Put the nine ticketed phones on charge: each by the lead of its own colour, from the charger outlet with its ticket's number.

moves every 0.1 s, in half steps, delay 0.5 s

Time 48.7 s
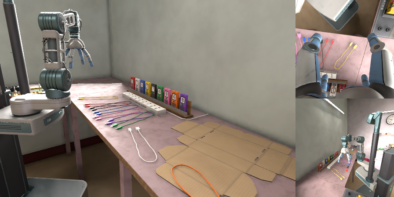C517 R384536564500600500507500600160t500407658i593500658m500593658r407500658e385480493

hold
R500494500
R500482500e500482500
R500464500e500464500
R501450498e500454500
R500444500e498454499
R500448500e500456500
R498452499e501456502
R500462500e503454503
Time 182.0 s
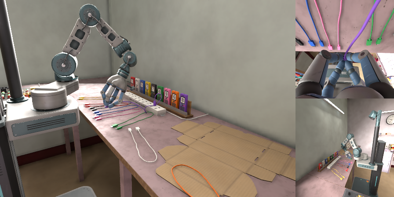C517 R447576489458586470492464407007t500484656i518500657m500509653r492500653e426471506

R590450506522502467500r533500471
R590464506522500467500
R592482507522500467500
R591496509524502468500
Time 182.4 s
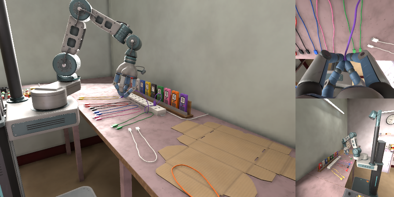C517 R467563491479597485485482403005t500484655i517500657m500509653r492500652e418465500

R591504509524502468500
R591508509522500467500
R591510511522500467500
R593510511524502468500e540520479
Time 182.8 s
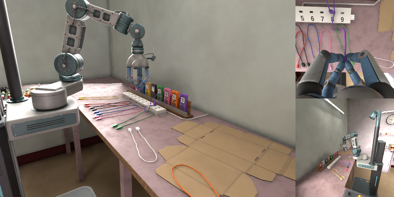C517 R486553493502600501483501402005t500485655i517500657m500509653r492500652e417463496

R593512509524502468500
R589512510522502467500
R583510508520502468500t500527482i456501462
R562508508515500477500
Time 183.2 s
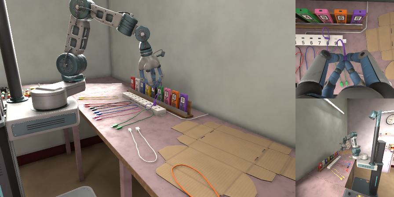C517 R507553496525596516485520403005t500485655i517500657m500509653r492500652e423464491

R540506506511500484500
R520504504
Rt500525484i458501465m500468473r531500474
R500500500501500498500t500520488i463501473m500474480r525500481
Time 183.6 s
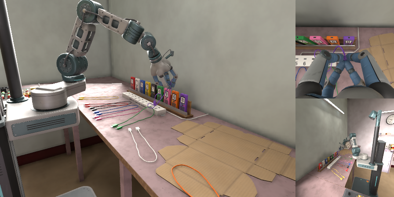C517 R526555498546584530490538408005t500485655i517500657m500509653r492500652e433469487

Rt500518490i466502476m500477483r522500484
Ri466502476
R500502500t500516492i469502479m500480486r519500487
R507504504t500513494i473502483m500484490r515500490
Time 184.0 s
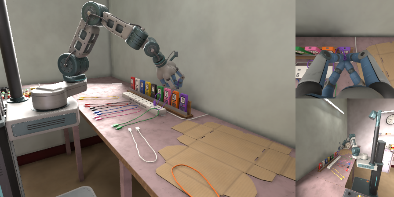C517 R534555499553577535494545411005t500485655i517500657m500509653r492500652e439471484

R517508512500502500500i472502482m500483489r516500490
R531514522502504501500t500514493i472502483
R538520528501506502500i472502482
R538520526502506501500i473502482
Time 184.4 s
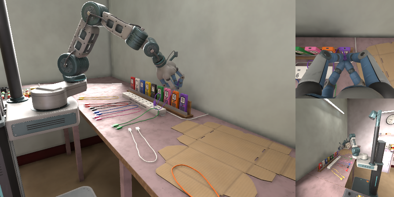C517 R534555499553577535494545411006t500484656i517500657m500509653r492500652e439471484

R531520522502504501500t500517491i470502480m500480487r519500487
R517518512t501520488i465502475m500475482r524500482
R507518504t500516492i472502482m500482488r517500489
R502516501t501515493i473502483m500483489
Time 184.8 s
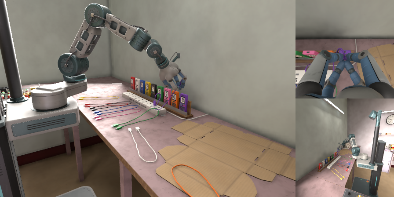C517 R539558502554577535492546411007t500483656i517500657m500509653r492500653e442473484

R500516500i473502483
R498516499t501518490i467502478m500478485r521500485
R498514499t501522486i463502472m500473479r526500480
R498512499t501526483i459502467m500469474r530500475
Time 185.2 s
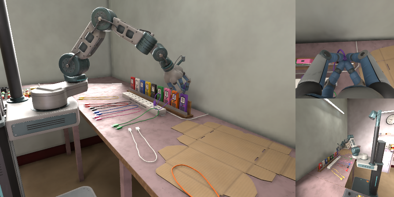C517 R544562506554577534490546412007t500483656i517500656m500509653r492500653e448476486

Rt501528481i455502461m500465469r533500470
R498510499t501531478i452501455m500462464r537500465
Rt501532477i451501453m500461462r538500463
R498510499i451501453
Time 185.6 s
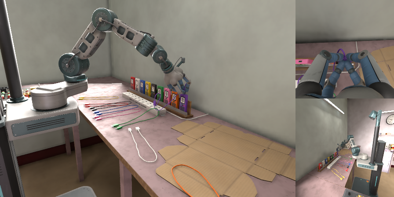C517 R544564506555576534490547412007t500483656i517500656m500509653r492500653e449477486

R496516499i451501453
R496522499i451501453
R496522499i451502453
R498522499t501531477i451502453
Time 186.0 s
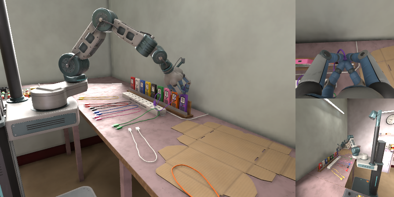C517 R545564506555576534490547412005t500484656i517500656m500509653r493500652e449477486

R499522502t500533475i452500455
hold
hold
R498522499
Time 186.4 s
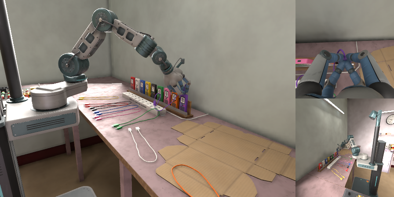C517 R544565506555576535491547412005t500484656i517500656m500509653r493500652e449478486

hold
hold
R498524499
R498526499
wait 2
R498518499
R498510499
R500502500
R500496500
R498496499
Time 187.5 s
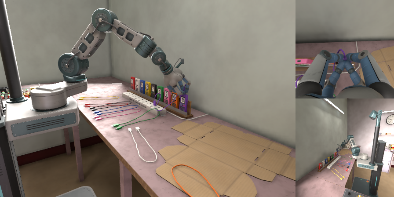C517 R544565506556575535491547412005t500485655i517500656m500509653r493500652e449478486

R498496499t500531478i454500459m500463465r535500467
Rr536500466
Rt500532475i452500455m500461461r537500463
Rt500526483i460500469m500468473r530500474
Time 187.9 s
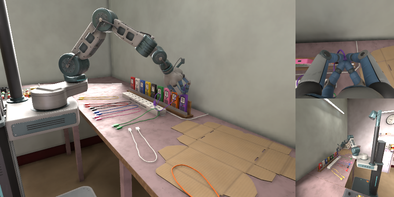C517 R544564506554577534490546412005t500485655i517500656m500509653r493500652e449477486

R498502499t500509495i485500492m500488493r511500493
R499506498t500499500i501500500m500501500r499500500
Rt500497500i503500500m500503500r497500500
R498504499t500496500i504500500m500504500r496500500
R495500496t500494500i505500500m500509501r490500502
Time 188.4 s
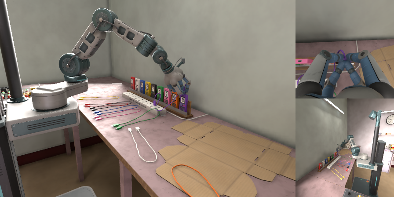C517 R544564506554577534490546412005t500485655i517500656m500509653r493500652e449477486

R488494492t500492501i506500500m500510502r489500503
R476486484t500495501i504500500m500509502r489500503
R461478478498500499500t500498501i502500500m500506502r493500502
R447472469495500503500m500504502r495500502
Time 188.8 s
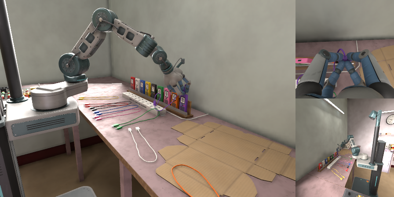C517 R544565506554577534490546412012t500481656i521500657m500512654r489500653e449477486

R435472468493498508500i499500500
R427482465488496517500
R421492464484494524500
R419500465481494530500
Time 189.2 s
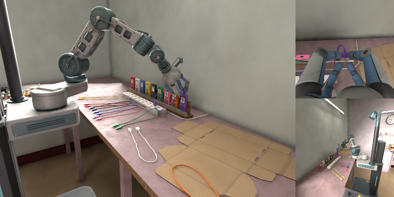C517 R540563503554577534490546412029t500474657i526500657m500522656r478500656e446476485

R417504464478494533500
R416506466477492535500
R416506466477492535500
R416508466478492533500
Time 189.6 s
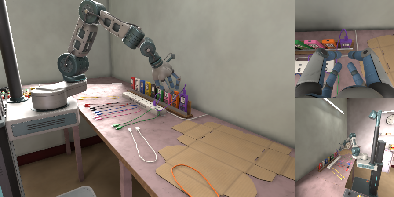C517 R526558496548583530488539409031t500474657i526500657m500525657r475500657e435469485

R417512469478494533500
R417522469476494532500
R417534469475492534500e497508518
R417544469473492534500e504514520
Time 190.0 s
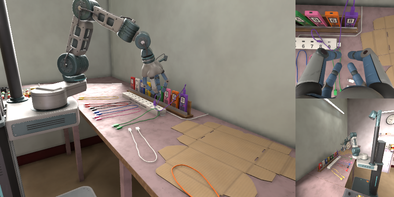C517 R508559488526595518486522403031t500474657i525500657m500525657r475500657e428466487

R417548471474494532500
R417550469474494532500
R419550469472492529500
R423548472472492529500
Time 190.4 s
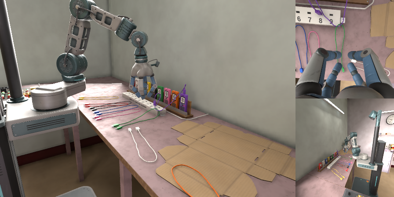C517 R490563481504600503488503401031t500474657i525500657m500525657r475500657e424465490

R428544474475494526500
R446534479482496520500
R464524487488496513500
R483512495
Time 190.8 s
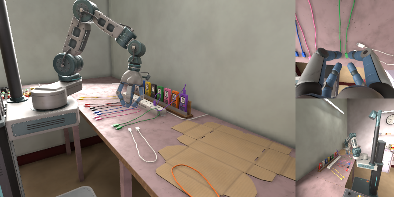C517 R471573474482597485495484402031t500474657i525500657m500525657r475500657e425467494

R494504498497500503500
hold
hold
R502504501497500503500
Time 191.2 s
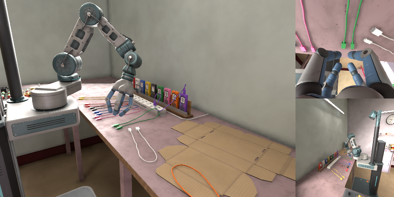C517 R458581469468590470502469405031t500474657i525500657m500525657r475500657e431471497

R502508501494502507500
R503514503488506513500
R505518506482510520500
R507524506479512523500
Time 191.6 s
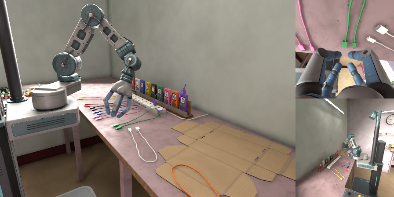C517 R456582468466588468504467406031t500474657i525500657m500525657r475500657e432472498

R509526505480512525500
R505526504482510524500
R505526504485510521500
R502524501490506514500
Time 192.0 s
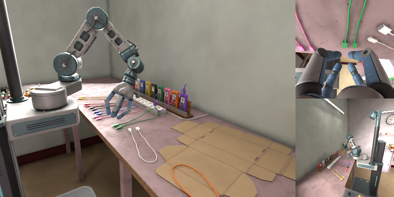C517 R456584469459583463503461408031t500474657i525500657m500525657r475500657e437475499

R502522501494502507500
R500518500
R500516500500500500500
R501512498i501500501
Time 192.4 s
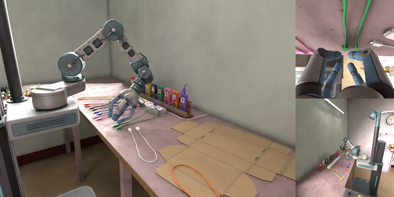C517 R457589469442569456504449414031t500474657i525500657m500525657r475500657e454487504

R501510498t500499501
Rt500498502
Rt500497502i504500502
Rt500496502i505500502
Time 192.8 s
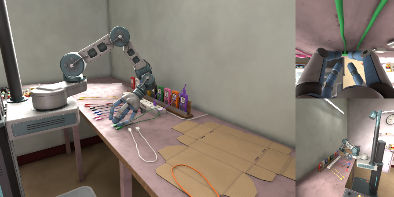C517 R458593470438564455505446416031t500475657i525500657m500525657r475500657e461494505

Rt500495502
Rt500496502i504500502m500495500r505500500
Rt500497501i503500501
Rm500495500r505500500
Rt500498501i501500501m500499500r501500500
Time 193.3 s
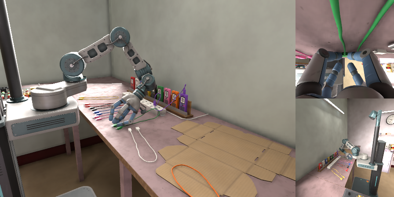C517 R458593470438564455504446416028t500478656i522500656m500525657r475500657e461495505

Rt500501500i497500499m500496498r503500498
Rr503500498
hold
Ri498500500
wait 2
R501500498
R501496498
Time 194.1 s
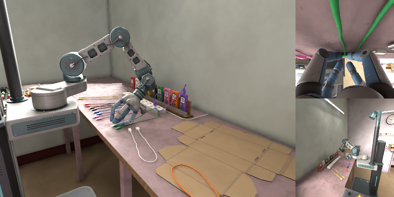C517 R458594470438564455504446416020t500478656i522500656m500518656r482500656e461495505

R501486498500498500500
R501478496500494500500
R505482491500486500500
R511490484500476500500
R514498481499468502500
R517500480500464500500
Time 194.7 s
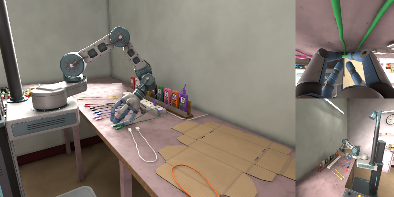C517 R458593469438564455505446416020t500478657i522500657m500517656r482500656e461495505

R513504483500468500500
R510508486498476499500
R507514492498486499500
R503518497
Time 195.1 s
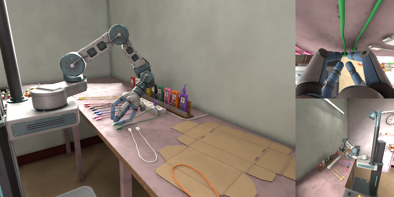C517 R459590467443565449513446417020t500477657i522500657m500517656r482500656e459492506

R500514500
R500512500
hold
hold
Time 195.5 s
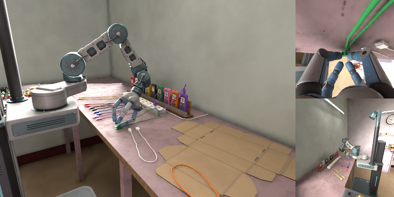C517 R462591463456564438531446422020t500477657i522500657m500517656r482500656e458491509

Ri502500501
hold
hold
Rt500501500i501500500
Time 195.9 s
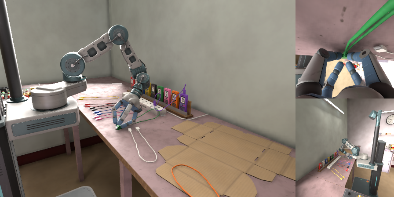C517 R463593463457564436533445423021t500477657i520500655m500517656r482500656e458492510

Rt500499500m500501500r499500500
Rt500498500i502500500m500502500r498500500
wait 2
Rm500501500r499500500
Rt500499500i503500502
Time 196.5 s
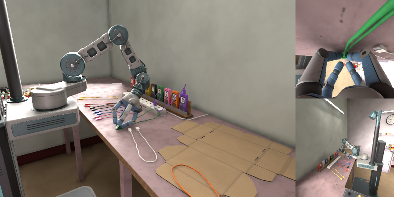C517 R463593463457564436533445423021t500477657i519500655m500517656r482500656e458492510

Rt500498500i504500502
hold
Rt500498501i505500503
Rt500496502i509500504m500499502r501500502
Ri508500504
Rt500497501i507500503
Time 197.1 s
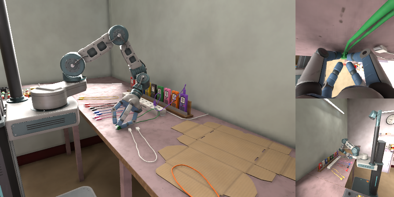C517 R463593463457564436533445423024t500475656i519500654m500519656r480500656e458493510

Rt500501500i499500500m500498498r502500498
R499506502502500501500t500505498i489500496m500490495r509500495
Rt500509496i483500492m500484491r515500491
Rt500509497i484500493r514500493
Rt500508497
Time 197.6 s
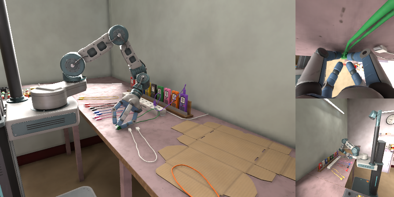C517 R463593463457564436533445423024t500475656i522500656m500519657r480500657e458493510

Rm500493496r507500496
hold
hold
hold
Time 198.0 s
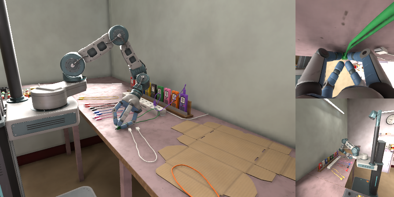C517 R463594463457564437533446423014t500478655i521500656m500511654r488500653e458493510

hold
Rt500515492i475500485m500482488r518500488
R501500498t500525485i461500472m500470475r531500476
R499490498502500499500t500527483i459500469m500468472r533500473
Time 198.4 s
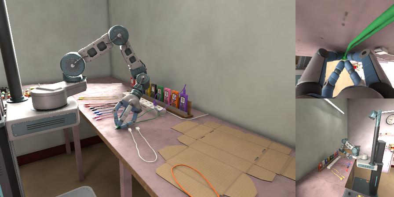C517 R463594463457565437533446423011t500479655i520500656m500509653r489500653e458493510

R498478499506500495500t500522487i466500476m500474479r527500479
R498464506513500491500t500518490i472500482m500480485r521500485
R499454516519502487500
R500454535524506482500t500520489i470499480m500478483r523500483
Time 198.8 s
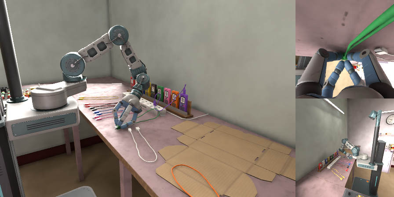C517 R463594463457565437533446423010t500479655i519500655m500508652r490500652e458493510

R500462556527508481500t500523487i466499476m500474479r527500479
R502470570529510480500t500525484i462499471m500470475r530500475
R502474576532510478500t500527483i461499469m500469473r532500473
R504476578532510476500t500526483i461499469
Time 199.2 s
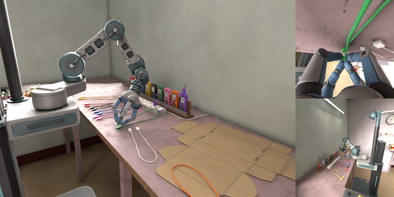C517 R463588464460571441531450419009t500479655i519500655m500508652r491500652e454487508

R503476580530512476500i461499469
R503478580530512476500
R503478580530510476500
R501480580531510474500
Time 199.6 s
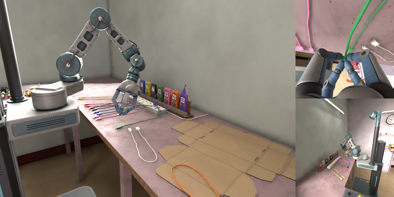C517 R463581477469586459519463409009t500480655i518500655m500508652r491500652e438474504

R502484582529512473500
R502494582529512473500
R502502582529510473500
R504508583528510471500
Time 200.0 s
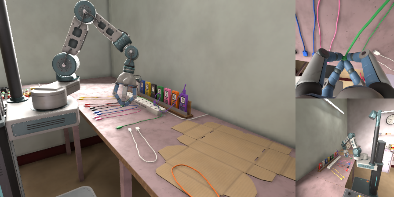C517 R464576494484597481507482402008t500480654i518500655m500507651r491500652e422467502

R504510583528510471500
R504514585528510471500
R504514585526510470500t500526484i461499469
R504514585524510468500i461499469
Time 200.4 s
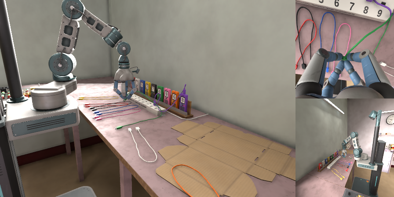C517 R465574512503600502498502400008t500480654i518500655m500507651r491500652e409464501

R504514585524510468500i461499469e489518524
R504514583524510470500i461499469
R505514575521510471500i461499469
R505510558515506477500i461498469
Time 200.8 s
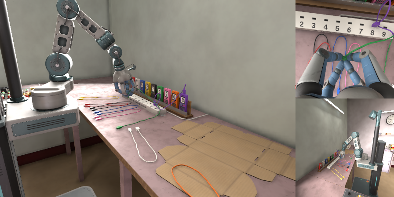C517 R466576530524595520493522403008t500480654i518500655m500507651r491500652e403463501

R502506540511504484500i461498469
R501504519t500525485i462500471m500471475r530500475
R500502506501500496500t500522488i466500476m500475480r527500480
Rt500518491i471500481m500479485r522500485
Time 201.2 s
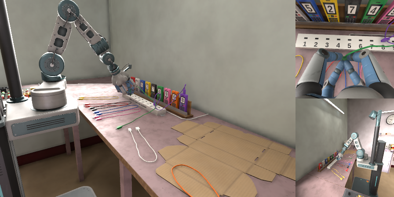C517 R468578548545583532493539408008t500480654i518500655m500507651r491500652e400466506

hold
R502502501t500521488i468500478m500477482r524500482
R509504505t500516492i474500485m500482488r519500488
R518508510t500514494i478500488m500486491r515500491
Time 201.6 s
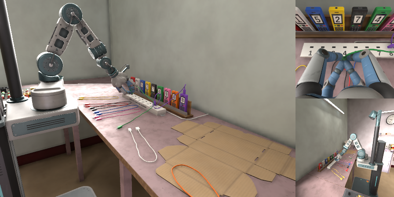C517 R468579556554576536494546411008t500480654i518500655m500507651r491500652e401469511

R532514518500498500500
R540518527501496498500i477500487r516500490
R540520527499496498500
R532520520t500517491i474500484m500482488r519500487
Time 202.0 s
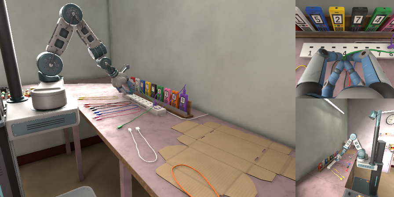C517 R469580556554576536495546411009t500479655i518500655m500508652r491500652e401469511

R519518512500498500500t500520489i469500480m500477484r524500483
R509516505t500515492i476500486m500484489r517500489
R502516501t500515493i477500487m500485490r516500490
R500516500
